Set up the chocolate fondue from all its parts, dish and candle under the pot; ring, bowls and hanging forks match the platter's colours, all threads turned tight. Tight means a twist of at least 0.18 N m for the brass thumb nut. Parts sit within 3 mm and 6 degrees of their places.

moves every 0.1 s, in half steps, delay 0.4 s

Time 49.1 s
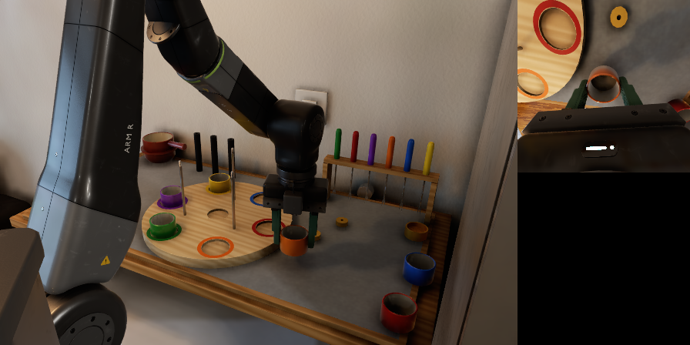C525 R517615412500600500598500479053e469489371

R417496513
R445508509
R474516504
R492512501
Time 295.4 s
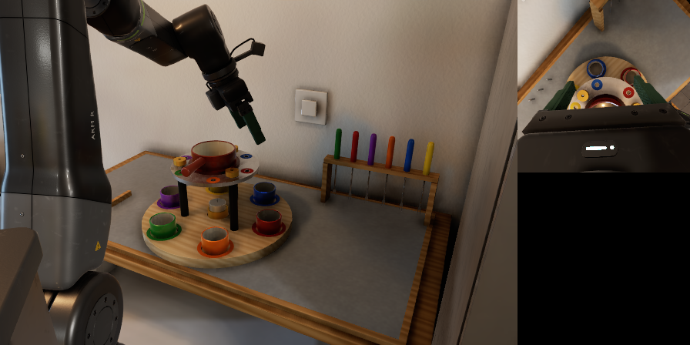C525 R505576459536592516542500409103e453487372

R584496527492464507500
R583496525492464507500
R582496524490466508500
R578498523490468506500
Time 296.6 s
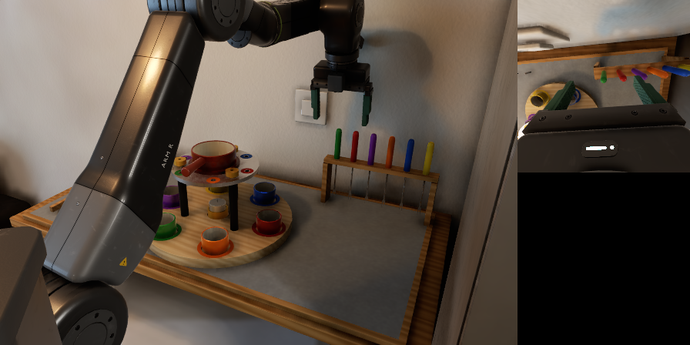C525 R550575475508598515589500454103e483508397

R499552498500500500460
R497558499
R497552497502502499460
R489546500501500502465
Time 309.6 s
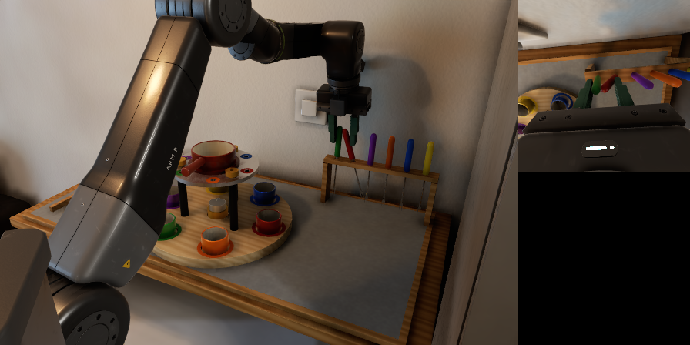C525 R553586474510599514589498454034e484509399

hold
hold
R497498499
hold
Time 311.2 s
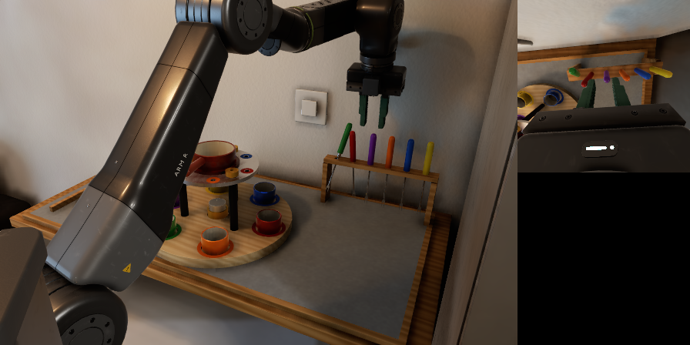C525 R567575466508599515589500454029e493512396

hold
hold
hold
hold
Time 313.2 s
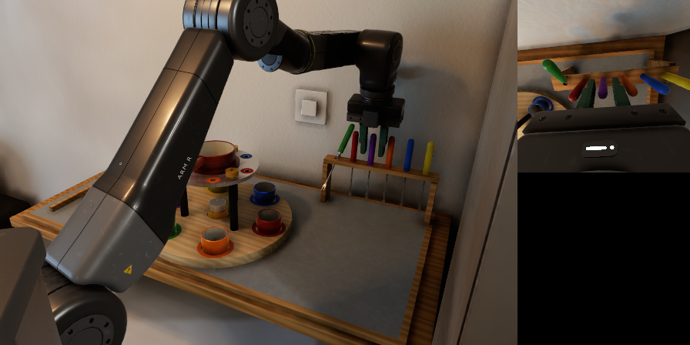C525 R568591466508599515589500455029e494514398

hold
hold
R499498498502500499504
hold
hold
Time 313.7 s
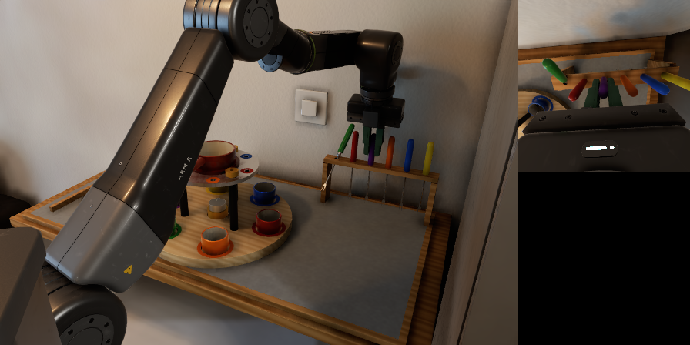C525 R568591466508599515589500455013e494514398

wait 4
R499482498
R499460498
R499432496
R499410496
R497396497
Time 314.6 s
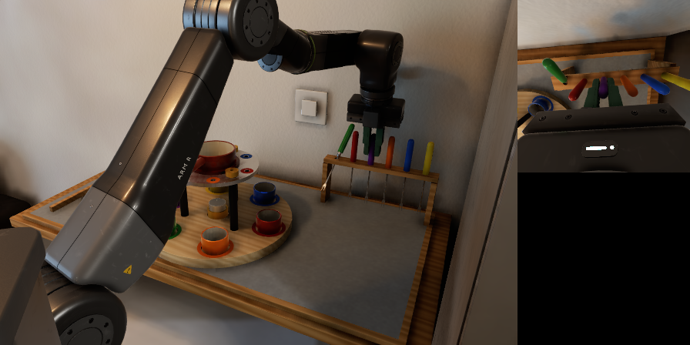C525 R568591466508598516589500455013e494514397

R497394499
R499394498
R497396497
R485398495
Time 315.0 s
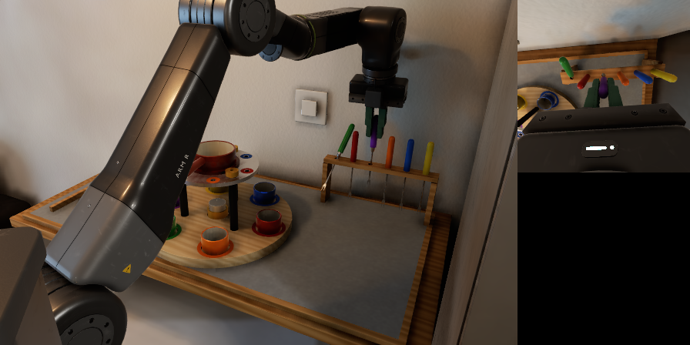C525 R568575466508598516589500455013e493511396

R468406495
R440422496
R416444494
R402464491
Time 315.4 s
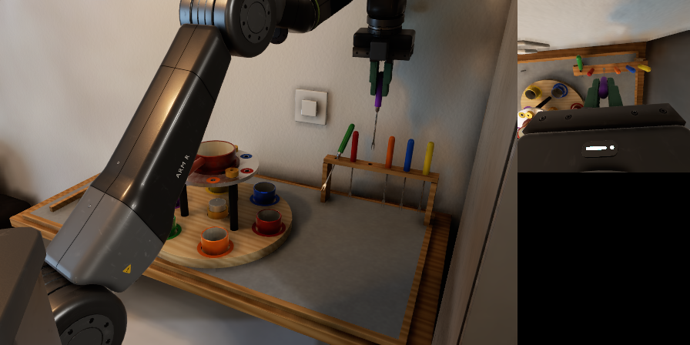C525 R568554466508598516589500455013e494513397

R397478489
R396490491
R396498491
R396502492
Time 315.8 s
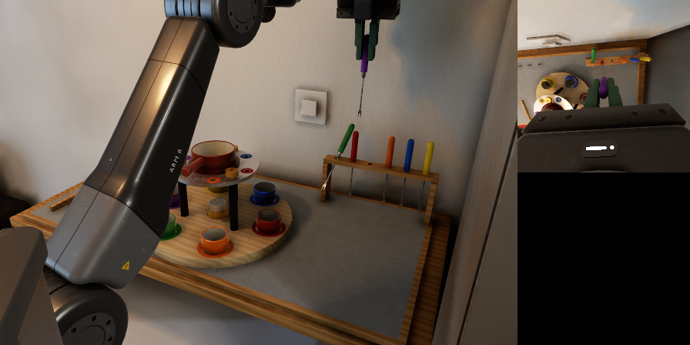C525 R556538465508598516589500455013e487507395

R394504492
R394504492
R396504492
R395504490
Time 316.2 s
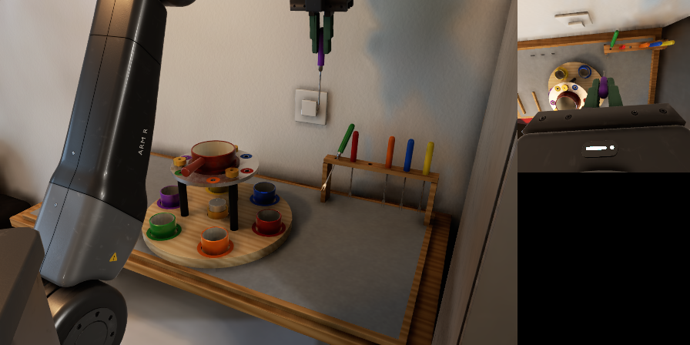C525 R533535464508598516589500455013e471495384

R394504492
R394506492
R394508492
R396510492
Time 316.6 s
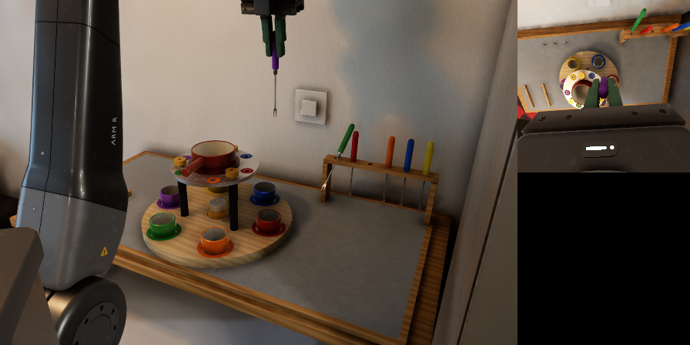C525 R510536462508598516589500455013e459488373

R398516493
R405524492
R418534494
R451548496
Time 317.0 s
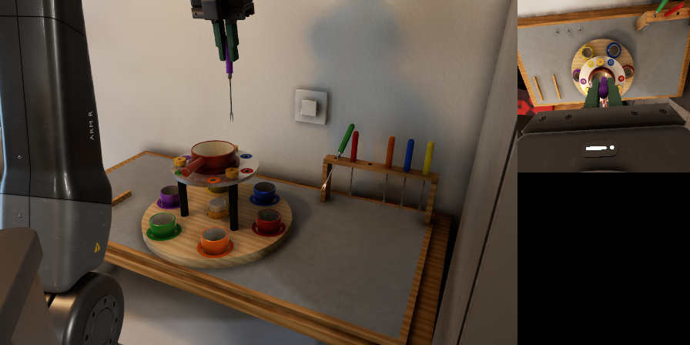C525 R486538461508598516589500455013e450485365

R480558497
R496552500
R499538498
R501520497
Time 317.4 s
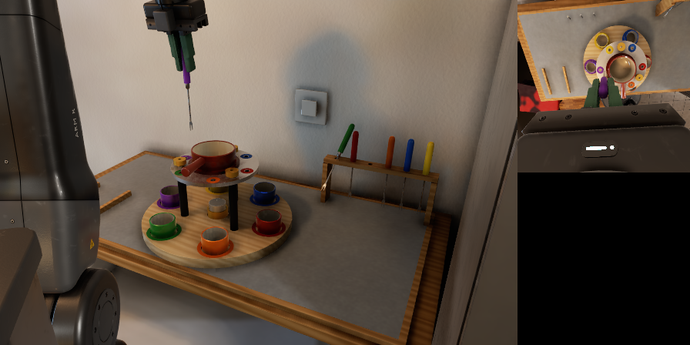C525 R465544460508598516589500455013e445483359

hold
hold
hold
R499506498
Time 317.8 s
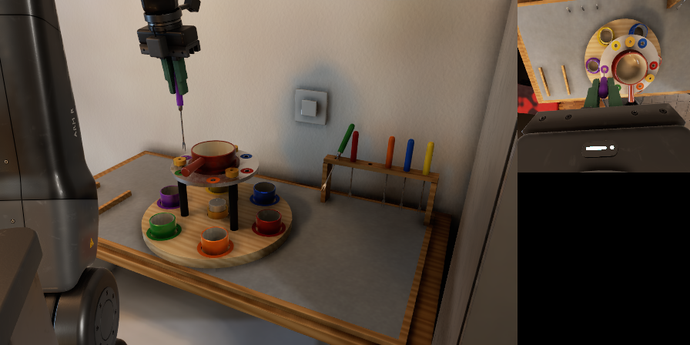C525 R463556460508598516589500455013e445483360

R499512498
R499514498
R499512498
R499508498
hold
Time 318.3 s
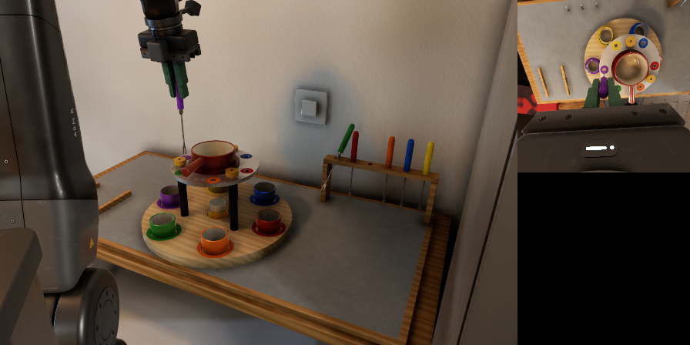C525 R463556460508598516589500455013e445483360

hold
hold
R501514497
R501532497
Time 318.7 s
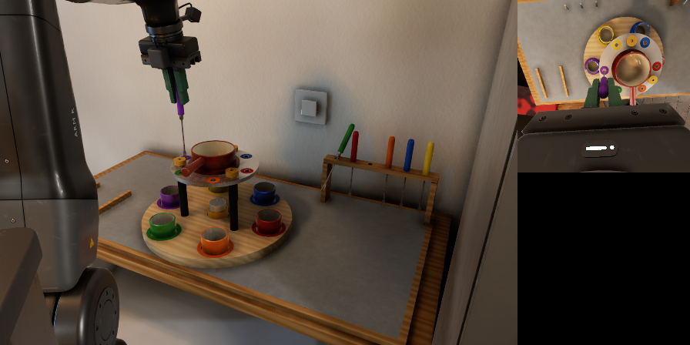C525 R463559460508598516589500455013e445484361

R499558498
R499576498
R499582498
R499574498
R499550498
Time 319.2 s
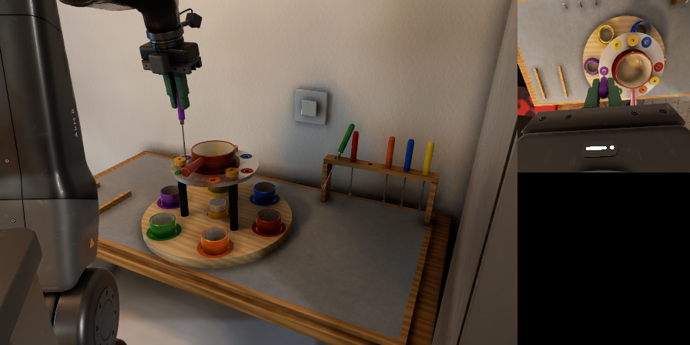C525 R463563460508598516589500455013e445484361

R499528498
R499512498
R499502498
hold
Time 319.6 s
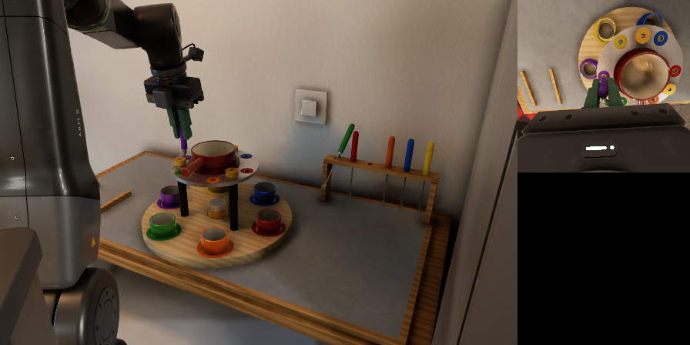C525 R463580460508598516589500455013e445485367

hold
R499500498500500500510
hold
hold
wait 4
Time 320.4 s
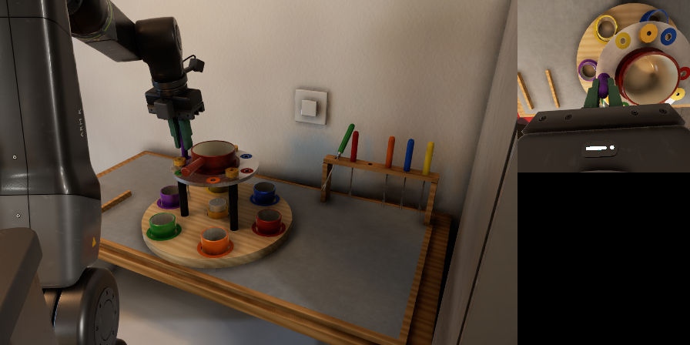C525 R463584460508598516589500455013e444486369

hold
R499480498500500500505
R499460498
R501438497
R501426497
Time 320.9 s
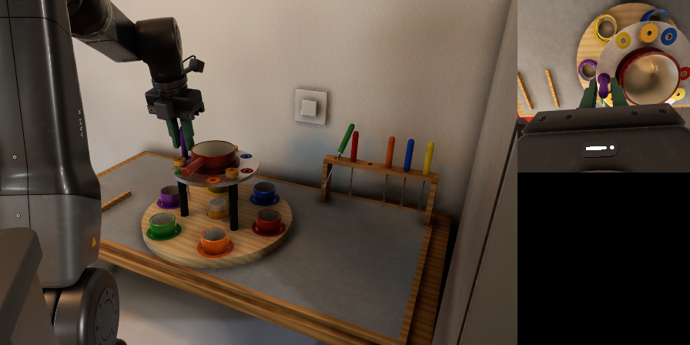C525 R463584460508598516589500455023e444486369

R504438499
R511464500
R537484507501504502500
R565496511501506502500
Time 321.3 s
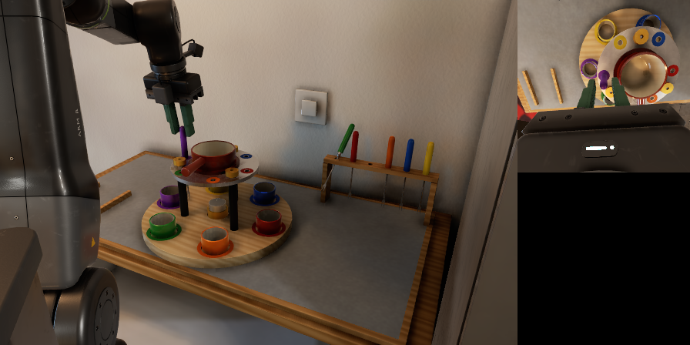C525 R463574460508598516589500455028e445485365

R588502515501508502500
R600504519499508503500
R602504520499508503500
R604504519501510502500
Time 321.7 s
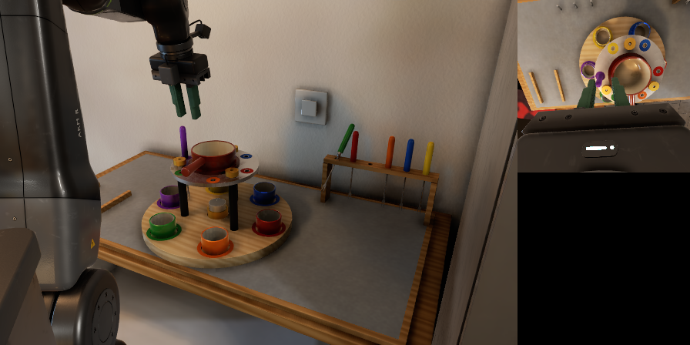C525 R469567461507598516588501453028e446484364

R604504517503510501500
R602506518501510502500
R602506518501510502500
R602506520501510502500
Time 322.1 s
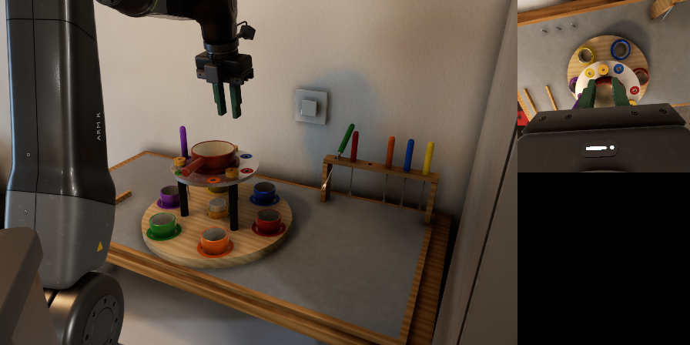C525 R494568466506599515585503447028e454488375

R602504520501508502500
R602506518503508501500
R602506518503510501500
R602506518501510504500
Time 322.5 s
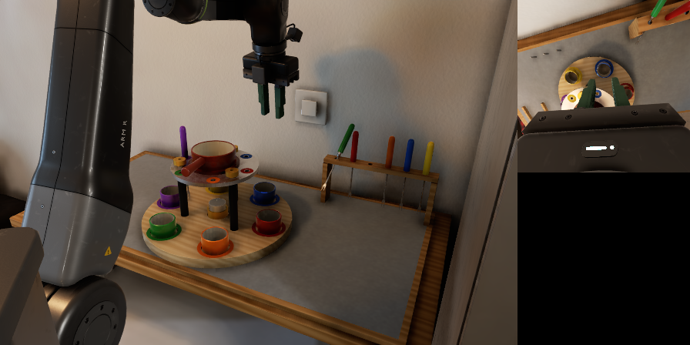C525 R517570471505599515580505441028e465494385

R599506517501508504500
R592506515503508501500
R569502512502508499500
R543500507
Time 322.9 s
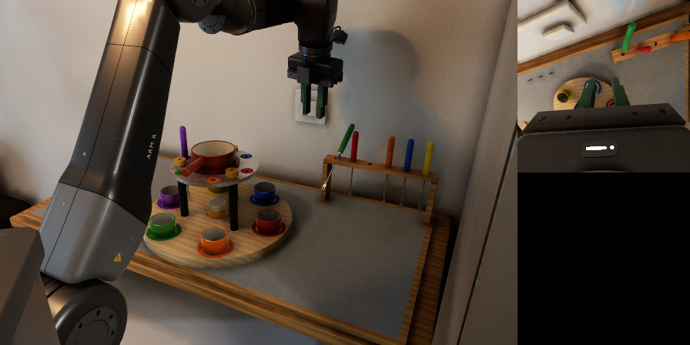C525 R541572475503599516576508435028e479504395

R518498502
R504498499
hold
hold
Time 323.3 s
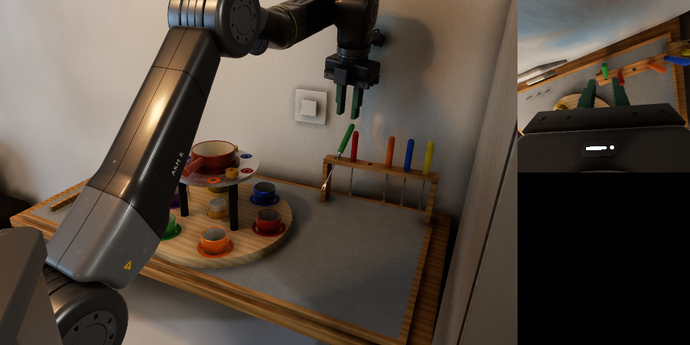C525 R556573478503599516573509432028e488513401

R498510501498500501500
R500520504
R501528508
R500532506498500501500
R499532503
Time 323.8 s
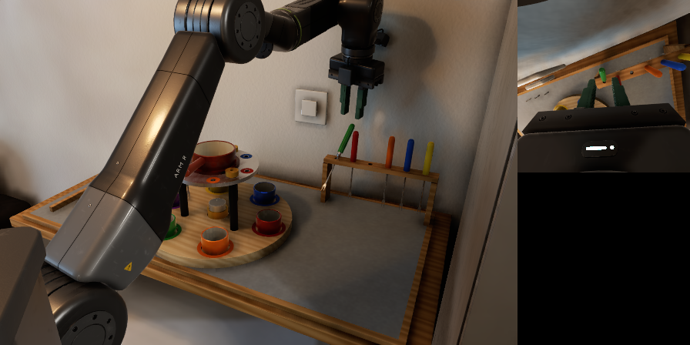C525 R558574479503599516573509432028e491516403

R499530503
R498526501
R498520501
R497510499
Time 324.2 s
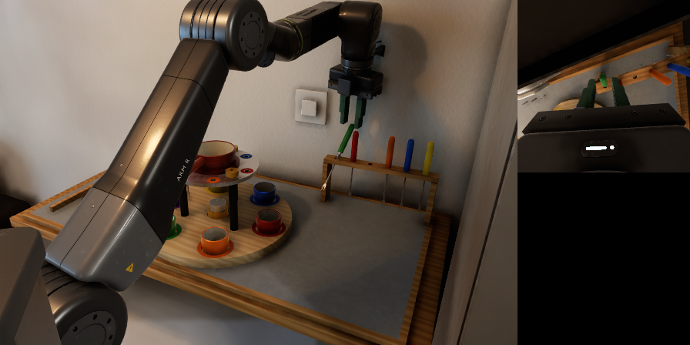C525 R558580481502599514573508432028e492519405

hold
hold
hold
R499498498500500500480
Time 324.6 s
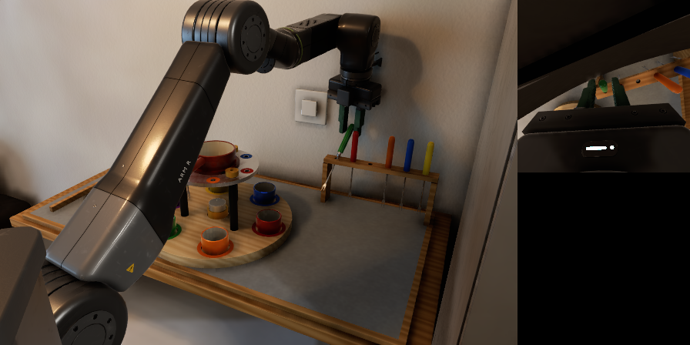C525 R558586482502599514573508432028e492520406

hold
hold
hold
hold
hold
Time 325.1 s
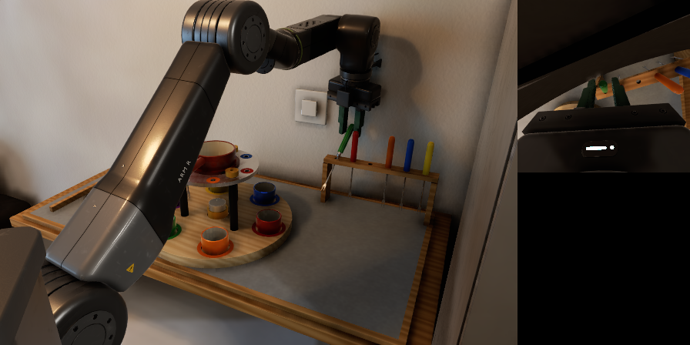C525 R558586482502599514573508432028e492520406

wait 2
R495494493507500491504
R490490491516500481500
R486488486520500475500
R483488485523500472500
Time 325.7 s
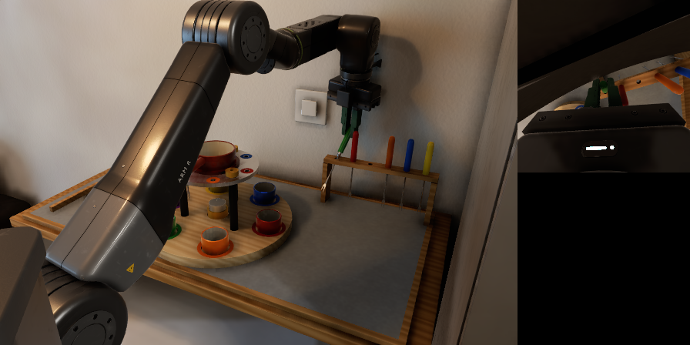C525 R558586482502599514573508432012e492520406

R483488483525500471500
R483488483525500471500
R483490485523500472500
R483494485521500472500
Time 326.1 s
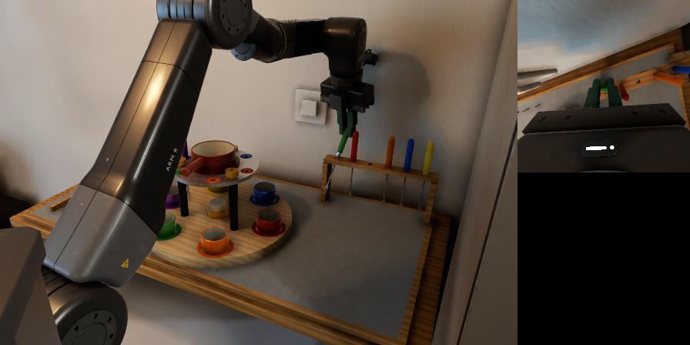C525 R556584479519594528574505432012e483507396

R487504490516500481500
R491512495
R497516499504500499500
R499518496500500500500
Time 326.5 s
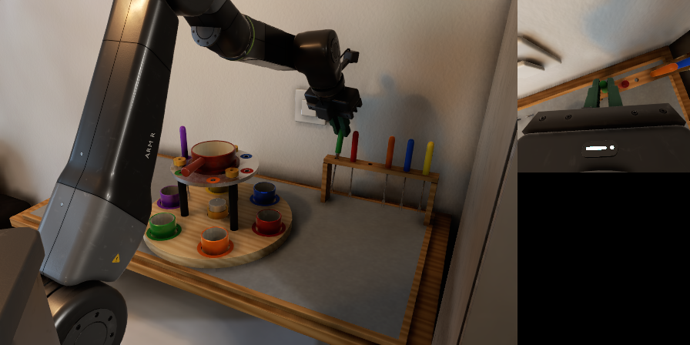C525 R553583477537583542574501433012e476499389

hold
hold
hold
R499502498498500501513
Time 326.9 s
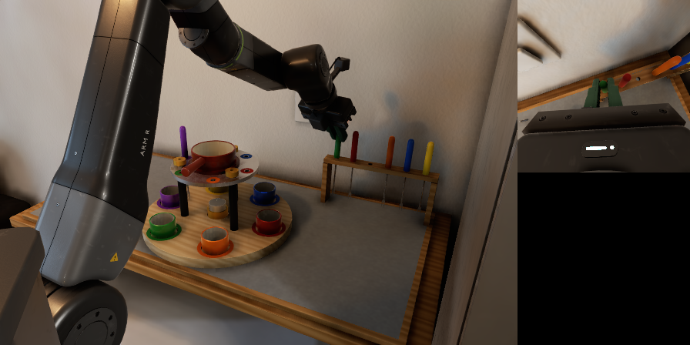C525 R551586476541578547574501433012e473497386

hold
hold
hold
hold
hold
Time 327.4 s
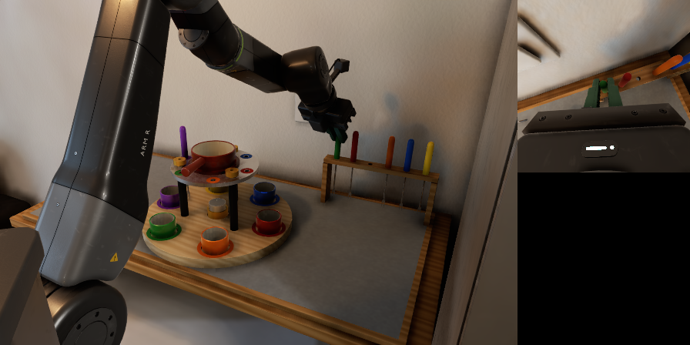C525 R551586476542578547574501433013e474497386

R499502496492500507500
R497508497482500515500
R497510497476500522500
R497510497473500524500
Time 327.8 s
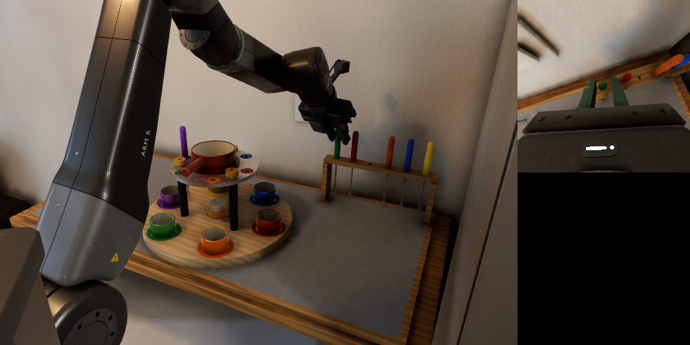C525 R551587476541578547574500433025e474497387

R496510495473500524500
R496510495473500524500
R496508495475500523500
R496506495479500519500
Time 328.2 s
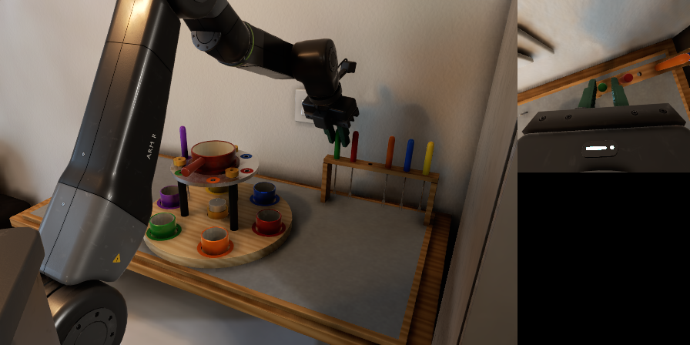C525 R551589476531588535574500433025e476500390

R496502495489500511500
hold
hold
hold
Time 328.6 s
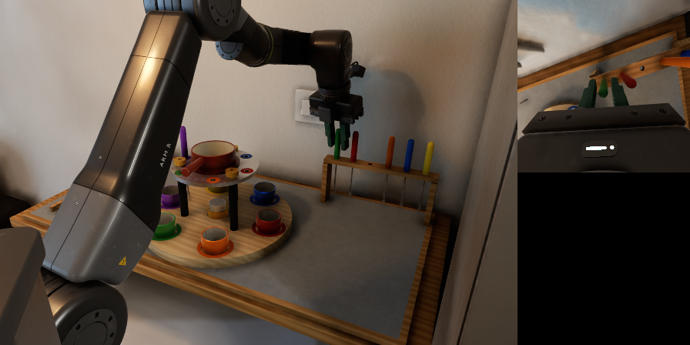C525 R551591475514598516574500433025e482507398

R499498498500500500483
hold
hold
hold
hold
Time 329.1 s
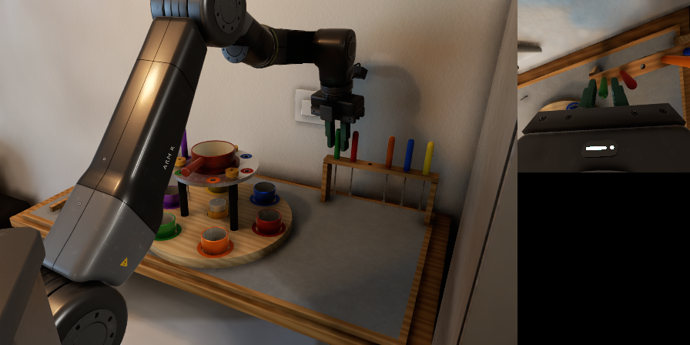C525 R550591475511598513574500433025e484510400

hold
hold
hold
R499482498
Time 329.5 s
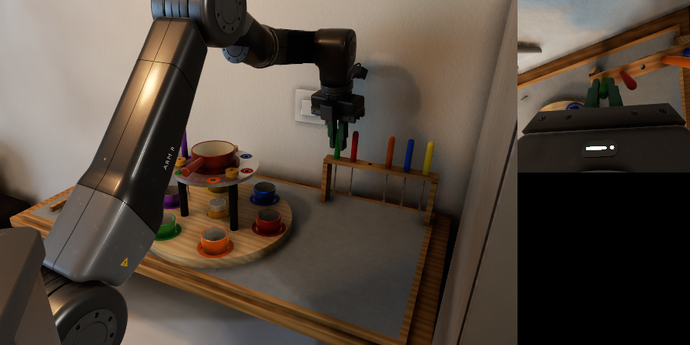C525 R550591475511598513574500433013e484510400

R499462498
R499434496
R499410496
R499396496
R499398498
R497418499
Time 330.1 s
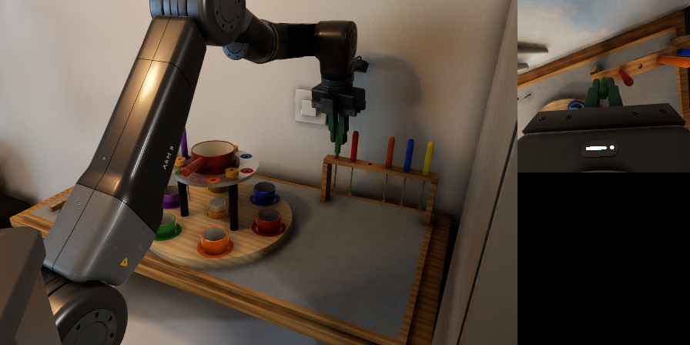C525 R551586475511599513575500433013e483509400

R494440496
R479460489
R458472480500498500500
R433472471500494500500
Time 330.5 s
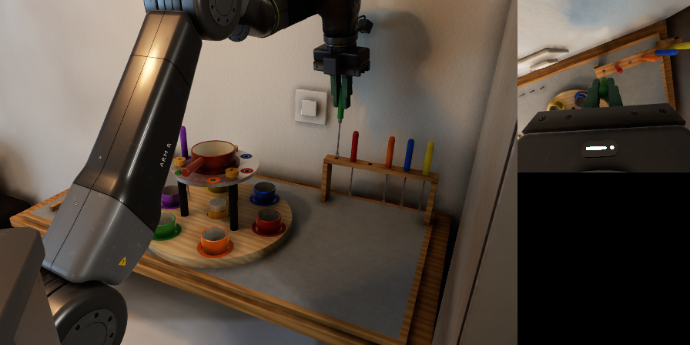C525 R551564475511598513575500433013e482507398

R413470463500492500500
R403470461500492500500
R403472461500492500500
R405472460500492500500
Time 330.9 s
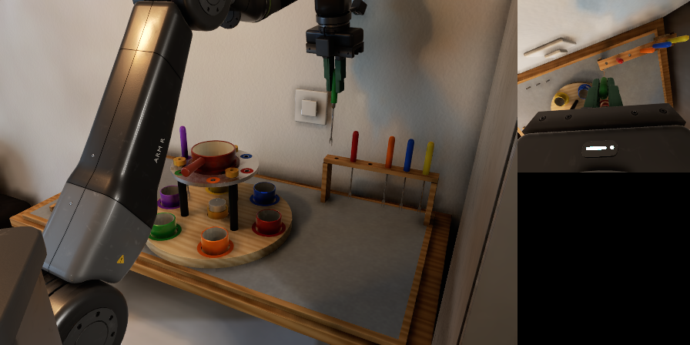C525 R542555471511598513576500435013e476501392

R405472460500490500500
R405472460499490503500
R405472460499492503500
R403474461500492500500
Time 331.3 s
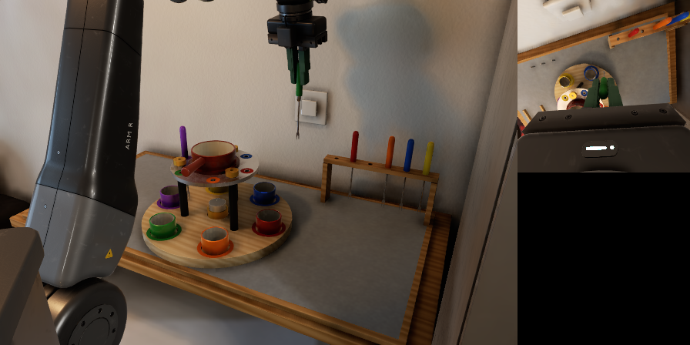C525 R521549463511598514580500440013e463490377

R402476459500492500500
R402482459500492500500
R402490459501492502500
R401502461499490503500
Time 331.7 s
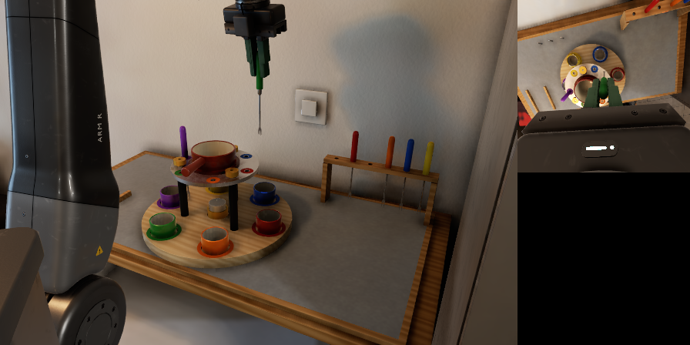C525 R502544456509598515583500445013e455486367

R406518462498490501500
R421542469500494500500
R441562476501496502500
R467558487
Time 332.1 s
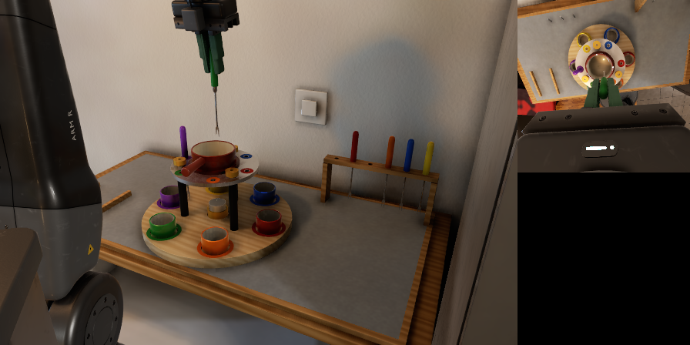C525 R477542446508598516587500451013e447482348

R488540496
R497520499
hold
hold
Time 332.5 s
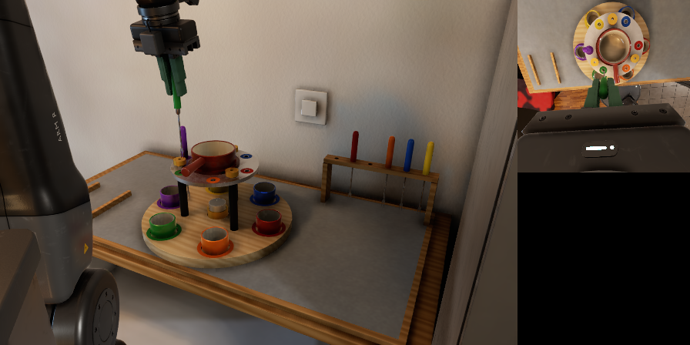C525 R465552441508598516589500454013e445481341

R502506499
R502514499
R500516500
R499514498
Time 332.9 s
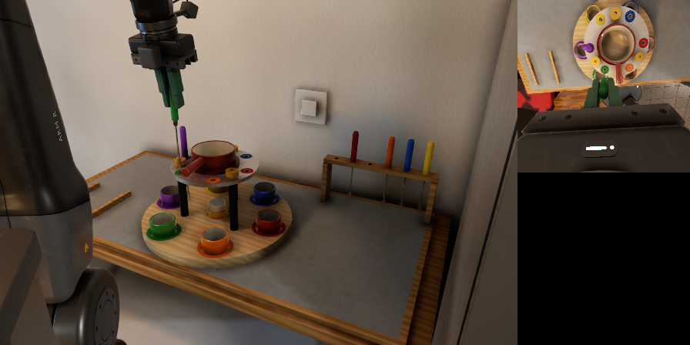C525 R464556440507598516589501454013e445481341

R499506498500498500500
hold
R500500500
hold
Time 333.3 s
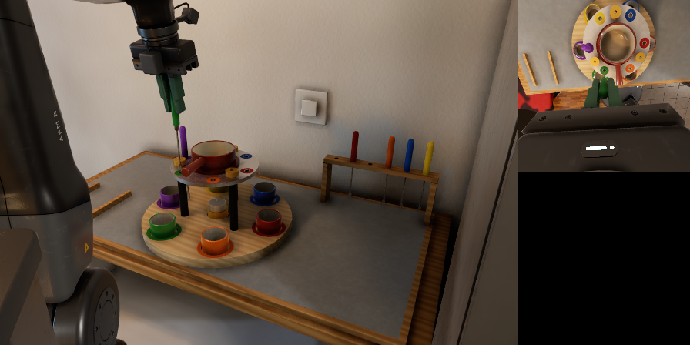C525 R464559441507598516589501454013e445481342

hold
hold
R499514498
R499534498
